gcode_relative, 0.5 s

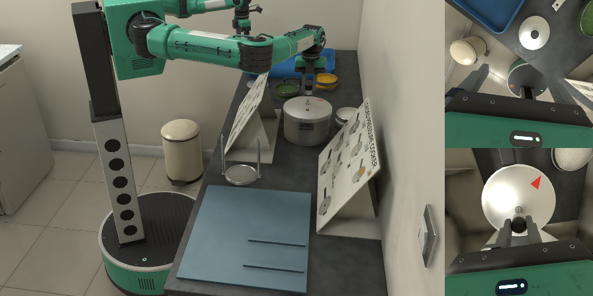R 646 -319 1075, 0 -1 -100, 89 -46 0, 26. L 563 230 1075, 0 0 -100, 0 -100 0, 110. Base. Camera -87 -1772 1877, 21 81 -55, 96 -28 -5

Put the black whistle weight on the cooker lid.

T1 G91 G1 X0.0 Y0.3 Z-33.1 A0.0 B0.0 C0.0 S0.0
